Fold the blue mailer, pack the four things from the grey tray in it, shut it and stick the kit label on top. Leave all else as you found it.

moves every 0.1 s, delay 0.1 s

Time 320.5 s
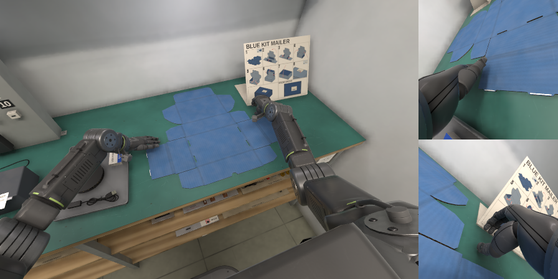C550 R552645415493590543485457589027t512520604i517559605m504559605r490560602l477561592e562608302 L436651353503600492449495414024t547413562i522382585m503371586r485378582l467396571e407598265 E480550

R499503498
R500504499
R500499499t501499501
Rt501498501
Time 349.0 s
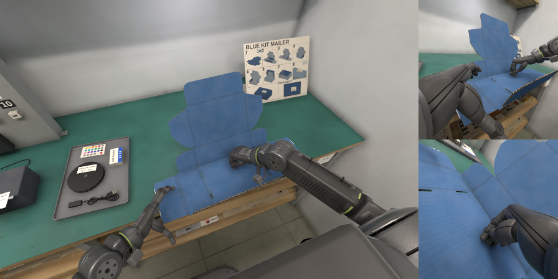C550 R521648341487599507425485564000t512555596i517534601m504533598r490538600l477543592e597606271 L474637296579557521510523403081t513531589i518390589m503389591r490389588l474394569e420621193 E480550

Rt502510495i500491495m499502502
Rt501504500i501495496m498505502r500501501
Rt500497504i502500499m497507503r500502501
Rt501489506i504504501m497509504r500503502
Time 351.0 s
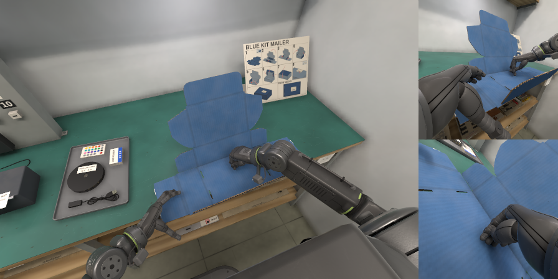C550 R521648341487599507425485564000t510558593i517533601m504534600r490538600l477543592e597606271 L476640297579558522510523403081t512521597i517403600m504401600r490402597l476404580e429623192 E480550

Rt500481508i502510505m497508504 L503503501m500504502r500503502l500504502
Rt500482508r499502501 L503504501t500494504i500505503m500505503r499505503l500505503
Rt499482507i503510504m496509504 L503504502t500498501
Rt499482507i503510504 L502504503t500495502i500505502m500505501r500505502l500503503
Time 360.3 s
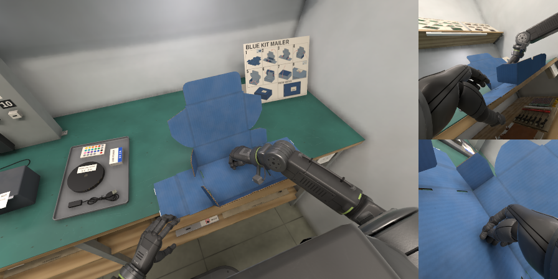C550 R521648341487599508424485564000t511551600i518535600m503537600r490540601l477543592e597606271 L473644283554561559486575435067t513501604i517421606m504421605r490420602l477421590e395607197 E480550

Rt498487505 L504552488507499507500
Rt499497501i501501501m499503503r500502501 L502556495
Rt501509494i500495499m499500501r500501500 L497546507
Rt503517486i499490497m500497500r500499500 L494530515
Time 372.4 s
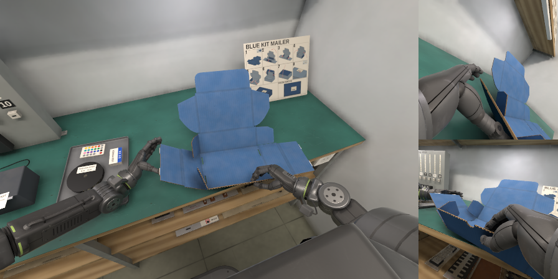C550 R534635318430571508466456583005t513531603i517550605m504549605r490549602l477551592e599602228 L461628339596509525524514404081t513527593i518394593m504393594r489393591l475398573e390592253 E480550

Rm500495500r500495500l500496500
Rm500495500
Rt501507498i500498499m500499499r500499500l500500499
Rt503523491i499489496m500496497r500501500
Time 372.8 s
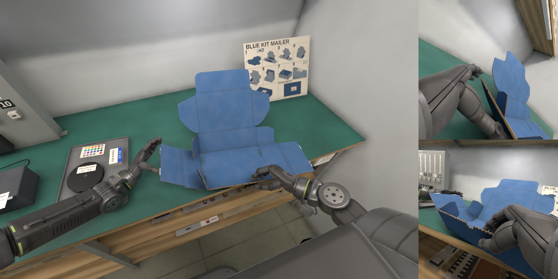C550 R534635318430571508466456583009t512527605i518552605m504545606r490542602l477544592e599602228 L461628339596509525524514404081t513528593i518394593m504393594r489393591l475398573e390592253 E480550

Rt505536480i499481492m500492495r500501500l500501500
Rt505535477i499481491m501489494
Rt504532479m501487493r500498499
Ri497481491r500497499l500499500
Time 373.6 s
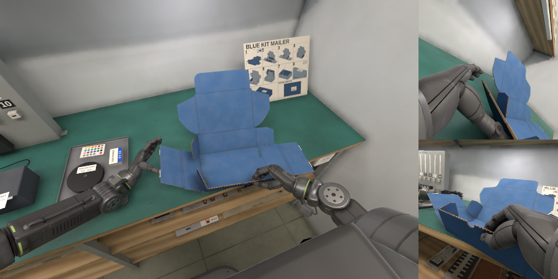C550 R534635318429570508466456583000t514537602i518547604m503544605r489542602l477544592e598602228 L461628339596509525524514404081t513528593i518394593m504393594r489393591l475398573e390592253 E480550

R510499491499487499500
R509499490499487500500i499480489r500499499
R509499491499488500500
R506499493500491500500
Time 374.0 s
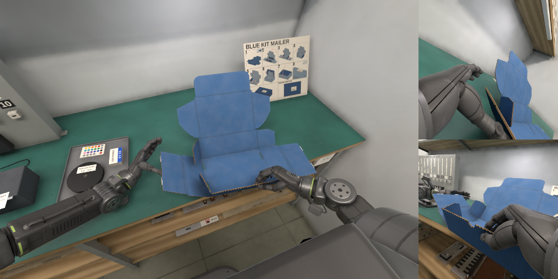C550 R537635315429571498456457579000t515537602i517547604m503543604r490540601l477544592e600601229 L461628339596509525524514404081t513528593i518394593m504393594r489393591l475398573e390592253 E480550

hold
hold
Rt502531479r501498499
hold
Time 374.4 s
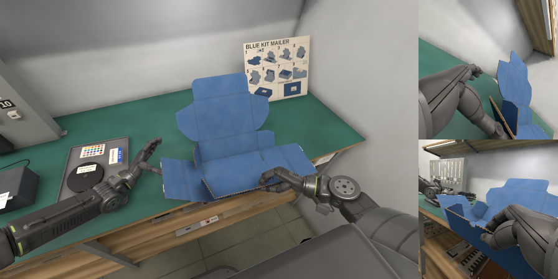C550 R538635314430571493450457575000t514537602i516547604m503543604r490540601l477544592e601601231 L461628339596509525524514404081t513528593i518394593m504393594r489393591l475398573e390592253 E480550

hold
L506500503497503498500m500501500
L513500507494507497500t500499500r500501501l500501501
L522501512490511495500t500496503i500501501m500501501
L528501515487513495500t500492505i500503502m500502501r500502501
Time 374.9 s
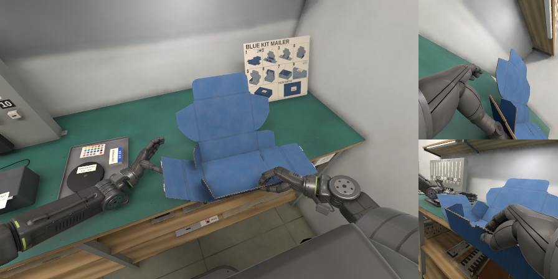C550 R539635314430571493450457575000t514537602i516547604m503543604r490540601l477544592e601601231 L463629341598508520520510402081t513527593i518394593m504394594r489394591l475398574e391591255 E480550

L532502517485514494500t500486508i500507504m500504502r500501501
L533501518484515494500t501482508i500509504m500506502
L533500515484515493500t501486506
Rt501531480i500479489r500498499 L532499512484514493500t500512493i500495497m500497499
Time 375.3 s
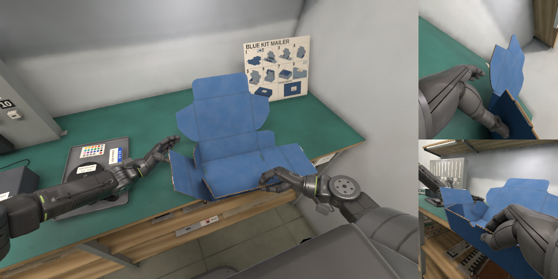C550 R538635314430571493450457575000t514537602i516547604m503543604r490540601l477544592e601601231 L474629345600502503503493400081t513512601i518402597m504399597r489395593l475399574e399586268 E480550

L531498508483512492500t500519490i500493497
L531498504483511492500t500519489m500497500r500501500l501501501
L530497500484508492500t501511493
L530496497485505492500t501502498i500501501m500502502r500502502
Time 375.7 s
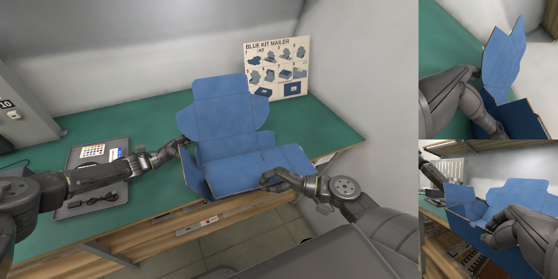C550 R538635313430571493450457575000t514536602i517547604m503543604r490539601l477544592e601601230 L484629348599492489488475404081t512530592i518396595m504396596r489395593l476399575e409582278 E480550

L529496493487502493500t501497502i500502502l500502502
L528496490490500494500t500494504i500504503m500504503r500504503l501503503
R499499500498501499500 L521496491494499496500t500491507i500499500m500502501r500505503l500504504
R498499502495503498500 L513496492t500495504i500502501m500502500r500505503l500504504
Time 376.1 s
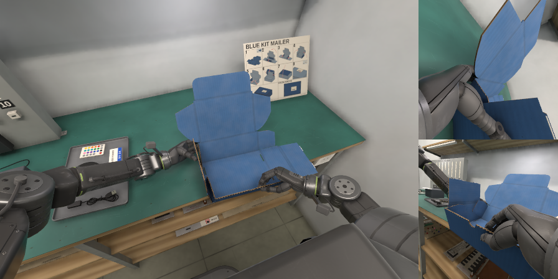C550 R538635313430571493450457575000t514536602i517547604m503543604r490539600l477544592e601601230 L493627346598483488482462409081t513527593i518399597m504399599r489398595l476401577e414582281 E480550

R498498504492506498500 L506497494500499500500t500499500
R497498506490508497500 L502497495t500497501i500506503m500504502r500505503l500505504
R497498507488510497500t500531480i499479488r500499500 L502497496
R497498507488510496500e519479517 L502497496501499501500l500500499
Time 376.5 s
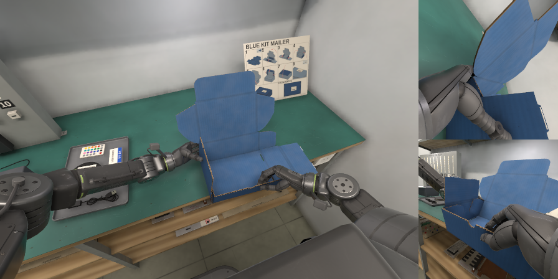C550 R538635315431572491454466582000t514536602i517547604m503543604r490539601l477544592e603599232 L496626344598482489483462409081t513523596i518402598m504402599r489404599l476406582e413582280 E480550

R497498507488510496500 L502497496t499496502i500503502m500502502r500503502l500503502
R497497506489510497500 L502497495501500501500t499496502i500503502m500503502r500503502l500501500
R497497505490508497500i498480489r500499499 L502498495501500501500t500496502i500503502m500503502r500502501l500501501
R498498503493506498500 L503498496501500502500t499496502i500504502m500504502r500502501l500501501
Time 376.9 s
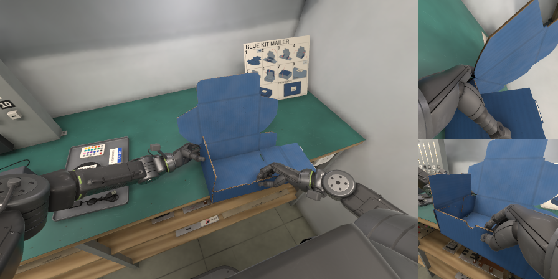C550 R537634318432573489463479590000t514536603i518546604m503543604r489541602l477544592e609592237 L496626343598483490484462409081t513518599i517406601m504405602r489406601l476408583e412582280 E480550

R498498502496504499500 L506500497503499503500t499496502i500504502m500504502r500503501
Rt500531480r501496498 L509502500505499505500t499496502i500504502r500502501l500501500
L510505501507500506500t499496501m500503501r500502501
R499500499r502495497 L508506501508500506500t498495501i500503501m500503501l500501500
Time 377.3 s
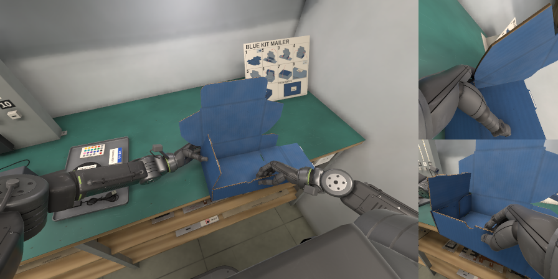C550 R537634318433573488467485593000t513536602i518546604m503543604r489542602l477544592e612588240 L498626343599487490486465407081t515515601i517410603m504409604r489408601l476409583e412583279 E480550

L504507501508501506500t498495501i500503501m500503501r500502501l500501501
L500508501508501506500t497495501i500503501
L499509501507501505500t496490503i500506503m500506501r500502501
L499511501506501504500t495489503
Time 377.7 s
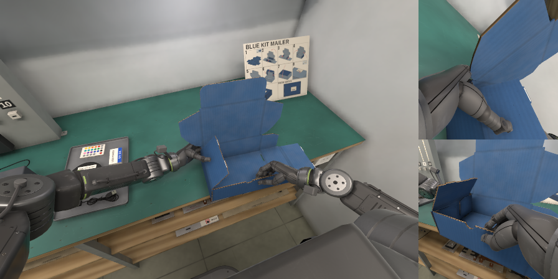C550 R537634319432573488467484593000t513536602i518546604m503543604r490541601l477544592e612589241 L499629344599494487486472405081t519512601i517414604m504412605r490410602l476410584e414584280 E480550

L501512501504500503500t494488503i500505502
L503512501t493488503i500505501m500503500r500501500
L504512501t492487503i500505501m500503500
Rt501530481 L504511501t492486503i500505501m500503500
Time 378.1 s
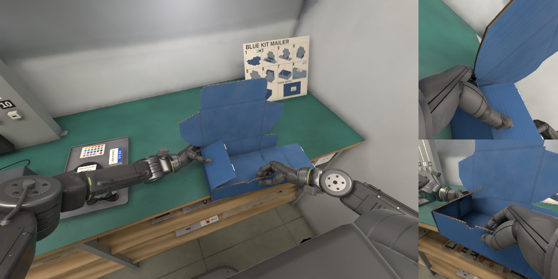C550 R537634319432573488467484593000t513536602i518546604m503543604r490541601l477544592e612589241 L500632344599498487486475404077t521508603i518419607m504417605r490412603l476410584e416585281 E480550

L503509501t493485503i500505501m500503500
Lt492484503m500503500r500501500
Lt491482503i499505500
Lt490476504i499510499m500507500
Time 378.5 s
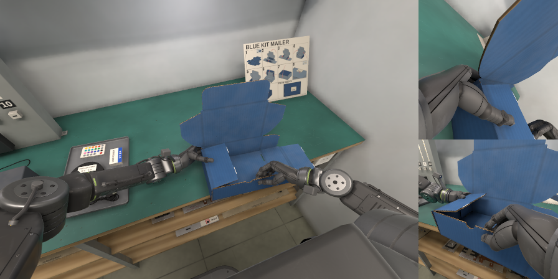C550 R537634319433573488467484593000t513536603i518546604m503543604r490541601l477544592e612589241 L501634345599498486486475404070t525505604i518423607m504421605r490413603l476410584e419587281 E480550

Lt489476503r500501500
Lt489476502i500509499m500506499
Lt488477500i500507499m500506499r500502500
Lt488476499i500508499l500501501
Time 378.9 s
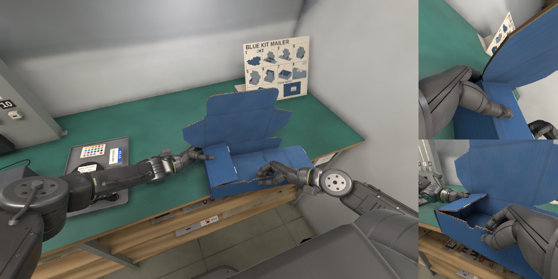C550 R537634319433573488467484593000t513536603i518546604m503543604r491541601l477544592e612589241 L501634345599498486486475404057t527497606i517429606m504426605r490414603l476410584e419587281 E480550

Lt488476498i500509499m500507499r500502500
Lt488475497i500511498m500508499r500502500
Lt488475496i500512498m500510499r500502500
Lt489474495i500514498m500511499r500502500
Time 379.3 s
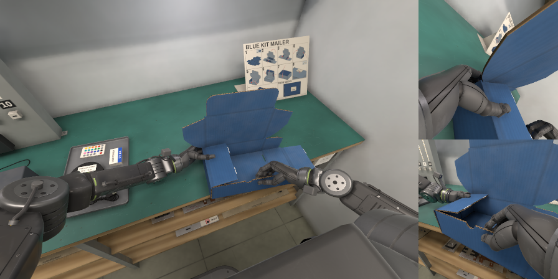C550 R537634319432573488467484593000t513536603i518546604m503543604r491541601l477544592e612589241 L501634345599498487487475404049t528491605i518431606m504427605r490416603l476411585e419587281 E480550

Lt488477496m500512499r500502500
Lt487485498i500511499m500511499r500501500
Rt501529483 Lt487491499i500508499m500509499
Rt500515494i499490496m501494497r500498499 Lt486496500i500505499m500507499
Rt499500500i500501500m500501500r500501500 Lt486498501i500503500r500499500l500499500
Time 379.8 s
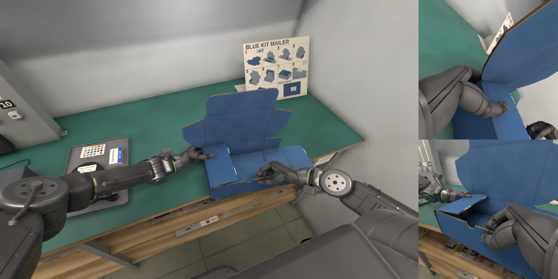C550 R537634319432573488467484593000t513536603i518546604m503543604r491541601l477544592e612589241 L501634345599499487487475404045t528489604i518432605m504429605r490418603l476411585e418587281 E480550

Rt500499500l500501500 Lt486499501i500502500m500505500
Rt500499499i500502500m500502500r500502500l500502500 Lt485500501i500501500r500498499
Rt500499499i500502500m500502500r500503500l500503500 Lt485501501l500502501
Rt500498499i500503500m500503500r500504500l500504500 Li499500500m499504500
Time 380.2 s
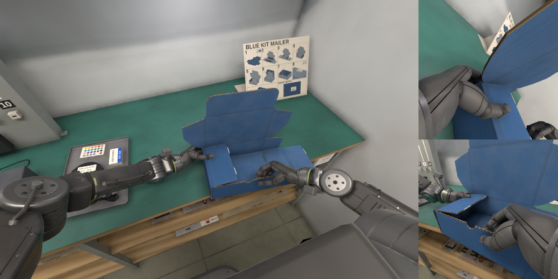C550 R537634319432573488467484593001t513533603i518548604m503545605r491542601l477545592e612589241 L501634345599498487487475404048t528492604i518433605m504429605r490417603l476411585e419586281 E480550

Rt499492500i500507500m500509500r500511501l500511500 Lt485501501
Rt499490501i500506501m500509500 Lr500501500l500501501
Rt499493502r499508501 Ll500501501
Ri500501501l500503500 Lt485500500
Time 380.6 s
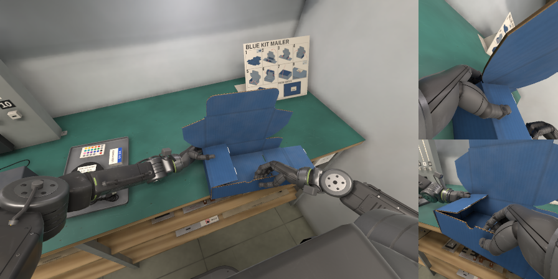C550 R537634319433573488467485593014t513526603i518554604m503553605r490552602l476554592e612589241 L501634345599498487487475404051t528494604i517432605m503429606r490416602l477415587e419586281 E480550

Rm501501501r499502500 Li501500500
Lt485501500r500501500
Ll499500500
hold
R499492499t500498500i500502500m500502500r500502500l500502500 Ll499501500
R499480499t501500500i500501500m500500499r500501500l501500500 Lr500501500
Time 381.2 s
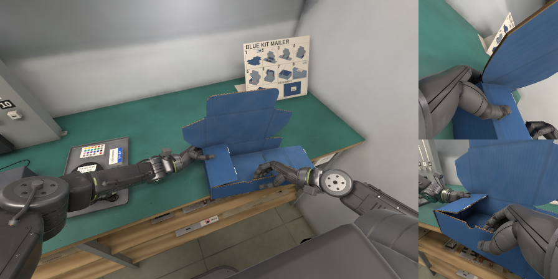C550 R537634319433573488467485593020t512523605i518555605m504556606r489556602l476557592e612589241 L501634345599498487487475404051t527494604i518432605m503429606r490418602l477417589e419586281 E480550

R497470499501498499500t500496500i500504500m500504500r500504500l500504500e505491501 Ll500501500
R494467500504495498500t500499500i500501500m500501500r500501500l500501500e502497501 Ll500501501
R490473500509492496500t500496500i500504500m500504500r500504500l500504500e499503504 Lr500501500l500501501
R486483501513489495500t501500500i499500500m499500500r501500500l501500500
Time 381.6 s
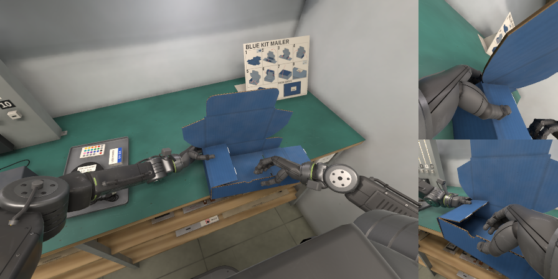C550 R536627319434574487465484592025t512521605i518558605m504558605r489558602l477560592e613586241 L501634345599498487487475404051t527494604i518432605m503429606r490418602l477421590e419586281 E480550

R483491502516486495500t500497500i500503500m500503500r500503500l500504500
R481495502518484494500t500499500i500499500m500501500r500500501l500501500 Lr500501500l500501500
R481497502518484494500t500496500i500503500m500504500r500504500l500504500
R481497501518484494500t500499500i500501500m500500499r500500499l500499500
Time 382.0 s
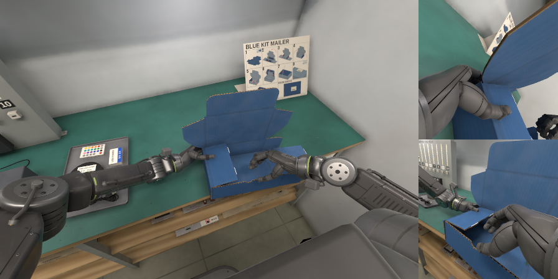C550 R532622320440579491451472583029t513519605i518560605m503560605r490561602l477563592e613588245 L501633345599498487487475404051t527494604i518432605m503429606r490419602l478423591e419586281 E480550

R481497501518484494500t500496500i500504500m500503500r500504500l500503500 Ll499500500
R481497501518484494500t500500499i500501500m500500501r500501500l500500499
R481498501518484494500t500497500i500504500m500504501r500504500l500504500
R481498501518484494500t500499500i500501500m500501500r500500499l500501500
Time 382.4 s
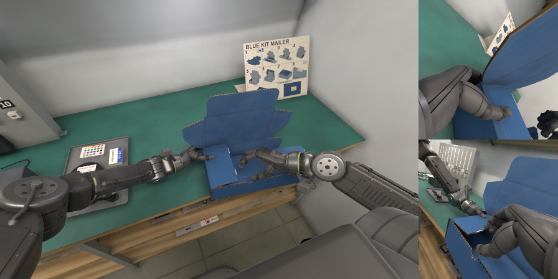C550 R526622321447585497435461565034t513516604i518563605m503563605r490563602l477564592e612589251 L501633345599498487487475404052t527496604i518432605m503430606r490420602l478426592e418586281 E480550

R481498501518484494500t500496500i500503500m500503499r500503500l500504500
R481498501518485494500t500499500i500499500m500500499r500500501l500500499
R481498501518485494500t500497500i500503500m500503500r500504501l500503500
R481498501518484494500t500499500i500501500m500501500r500501500l500501500
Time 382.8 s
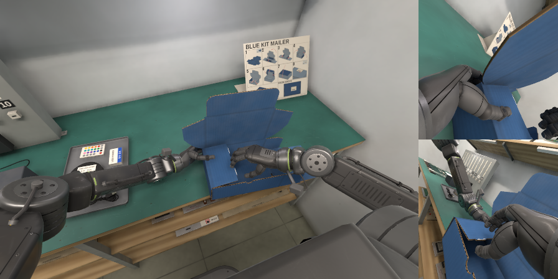C550 R520622322453588506422456544039t512513604i518565605m503565605r490566602l477567591e612590259 L501633345599498487487475404052t527496604i518432605m503430606r490420602l478426592e419586281 E480550

R481497501518484493500t500497500i500504500m500504500r500503500l500504500
R482498501518484493500t500499500i500501500m500501500r500500499l500501500
R482498501518484494500t500496500i500503500m500503500r500503500l500502500
R482498501518484494500t500499500i500501500m500500501r500501500
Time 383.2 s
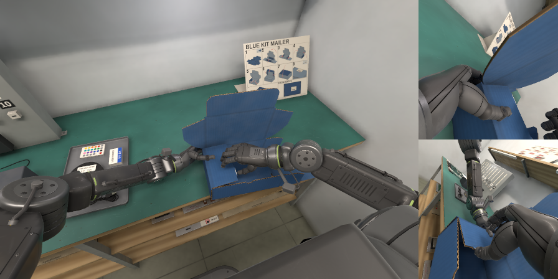C550 R514621323458589516413456520044t512511604i518568605m503568605r490568602l477570591e610590266 L501633345599498487487475404052t527496604i518432605m503431606r490420602l478426592e419586281 E480550

R481498501518484494500t500497500i500503500m500503500r500504500l500503500
R481498501518484494500i500501500m500501500r500501500l500501500
R480498501517484494500t501502501i500503500m500503500r500503500l500502500
R481499501517484494500t501504500 Lt486497501i500498500m500497500r500501500
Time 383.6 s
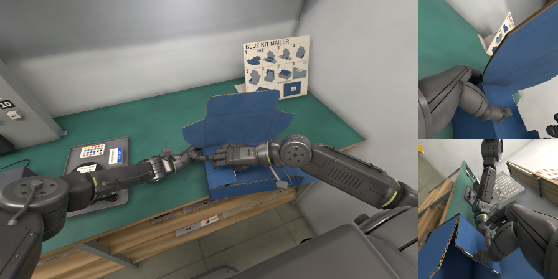C550 R509621324461588527408461495053t512504604i518570605m503570605r489571602l477573591e607592273 L501633345599498487487475404053t527497604i518432605m503432606r490420602l478426592e418586281 E480550

R482502501516486494500t500503500i500503500m500503500r500503500l500502500 Li499500500m500501500
R485508500514488494500
R488515500510493495500t500499500r500501500 Li500501500r500501500
R492522499506497496500t499500500i500499500m500499500r500499500
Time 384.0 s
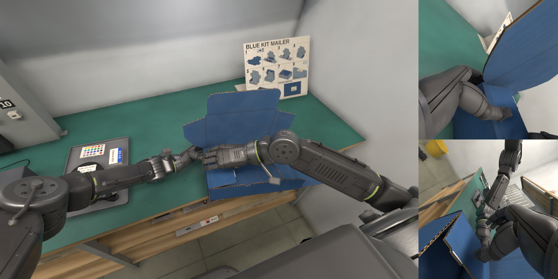C550 R503621325462585536408471473053t513507604i518573605m503573605r489573602l477575591e603596278 L501633345599498487487475404054t527497604i517432605m503431606r490420602l478426592e419586281 E480550

R494525499502500496500t500501500l500499500
R495527499500501497500i500499500m500499500 Lr500501500
R495529500498501497500t504502501r500497500l500497500
R494532502496501497500t508510501i500495500m500497500r500495500l500496500
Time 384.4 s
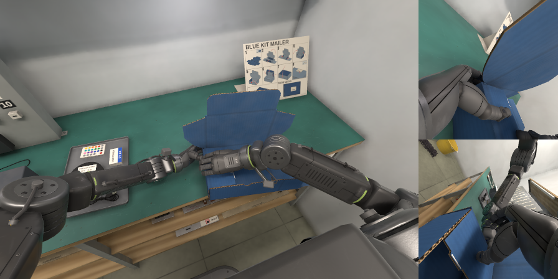C550 R501627325466585541407477470052t505507603i518572605m503572605r489573602l477574592e600599279 L501633346599499487487475404052t525496604i518432605m503431606r490421602l477425592e419586282 E480550

R494525501495501498500t507521498i500489499m500494499l500496500 L499502501501500500500
R497520498496501497500t506534491i499481497m500489498r500495500l500496500 L499498501501501500500r500501500
R497515498496501498500t505526493i500486498r500495500l500495500 L500493501501503500500
R497510498t502493502i500502501m500501501r500499500l500499500 L500491502501503499500
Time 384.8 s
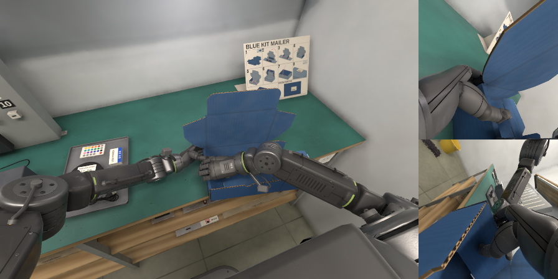C550 R500636325469588537406479472028t511523603i517562605m503566604r489567602l477569592e597603278 L501633345599499486487475404055t524499604i518432605m503432606r490422602l477426592e418586281 E480550

R498506499t500485504i501503501m500499502r500496500l500496500 L499489503501504499500
R499504499t501494503i500499500m500500501r500493500l500494500 L499488503r500501500
R499503499t502514496i500495499m500496499 L500489502501503499500
R498503499500500500500t503527490i500490498m500495498 Lt499500500i500494500m500494500r499503500
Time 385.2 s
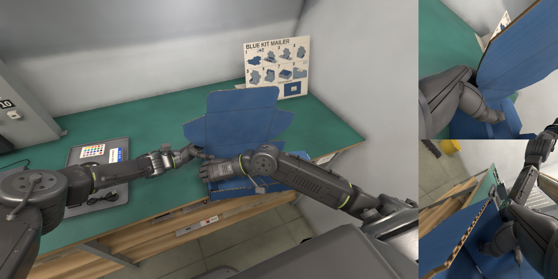C550 R499639324470589535406479473031t512520604i518563605m503563606r489562602l477563592e596604277 L501630346598499483483475405051t513495605i518432605m503432606r490423602l477426592e419583282 E480550

R498503499t505535482i500484496m500492497 Lt500501500m501491499r499502500l499497499
R499503499t504530482i500481494m501492497 Li500495500m501493499
Rt503520489i500481494m501492498l500499500 Lt500501500i500498500m500498500
Rt501513494i499484496r500497500l500496500
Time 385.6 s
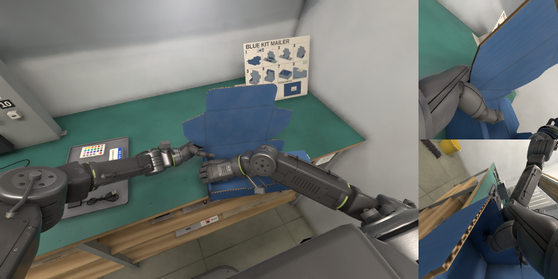C550 R499640324470589535406479473003t514541598i518556604m503557603r490558602l477560592e595605278 L502628346598498481481476405057t513495605i518426605m504425605r489425602l477425592e419582283 E480550

R499499499i499485496m500494499
hold
R500500500t502517491i500482494m500493498r500496500l501498500
Rr500495498
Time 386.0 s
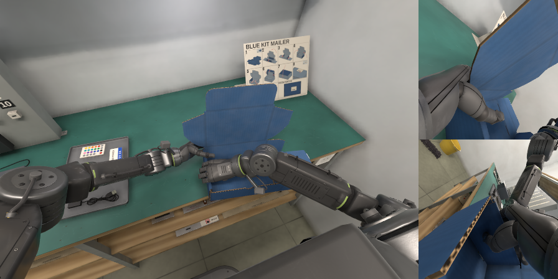C550 R499640324471589535406479473003t514539599i517555604m504555604r489556602l476557592e595605278 L502628346598498481481476405058t513496605i518426606m503425606r489425602l477425592e419582283 E480550

hold
R501501499500500500500t501511495i499489497m500496499r500497499l500499500 L500499499
Rt500502499i500499500m500499500r500500501l499500500 L500498500
R502501499t500500499i500501500m500501500r500501501l500501500 L500497501
R501501499500499500500t500499500r500501500l500501500
R501502499t499492504i500498500r500497499l501499500
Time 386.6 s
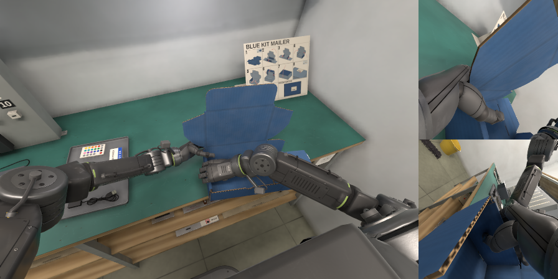C550 R499640324471589534406480473005t514538599i518557605m504556604r489556603l476558592e595605278 L502628346598498481481476405058t513496605i518426606m503425606r489425602l477425592e420582283 E480550

R500502499500498499500t500500502i500493499m500497500
R500502499501497499500t502514495i499488497m500494499r501496499
R501502499501496498500t505531481i499482493m500491497r501496499l500498500
R501502499502495498500t505532478i499482493m500491497r501495499l500498500
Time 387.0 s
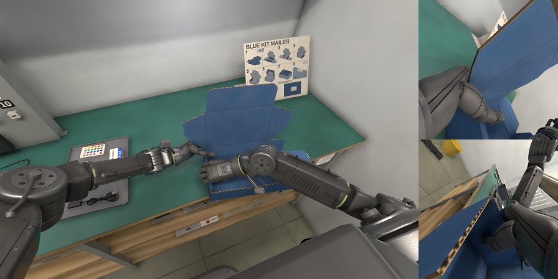C550 R499640324471589534406480471006t513536602i518554605m504554604r489554602l477557592e595604278 L502628347598498481481476405058t513496605i518426606m503425606r489425602l477425592e420581283 E480550

R501502499502495498500i500481492m500491496l500498500
R501502499502495499500i500480492l500497499
R501503499502495499500r500496499
R501503499502495499500t505530478
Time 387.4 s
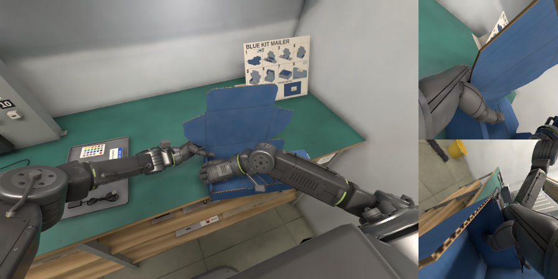C550 R499640324471590534407483467003t514538601i518554604m503553604r490552602l477554592e595604280 L502628347598498481481476405058t513496605i518426606m503425606r489425602l477425592e420582283 E480550

R501503499501496499500
hold
hold
hold
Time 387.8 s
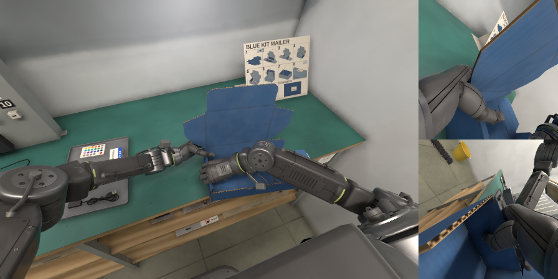C550 R499640324472590533408485463003t514538601i517554604m503553604r489551602l477553591e595604281 L502628347598498481481476405058t513496605i518426606m503425606r489425602l477425592e420582283 E480550

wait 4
Rt504531477m501492497
hold
hold
L485499501500502500500
L470498501500504500500
L452500497500504500500e479495493
L445502488r500501500l500499500
